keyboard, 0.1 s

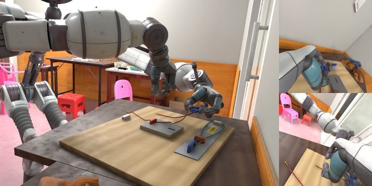R 97 205 823, -1 100 -1, 67 1 74, 6, tips 24 40 133, 26 77 136, 9 55 93. L 203 229 715, -66 37 -65, -70 -1 71, 7, tips 24 -37 134, 27 -74 136, 9 -56 79. Base. Camera 1078, 1 24 97, 100 -6 0

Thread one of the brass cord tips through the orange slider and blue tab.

R> d5 f6 s3 L> x7
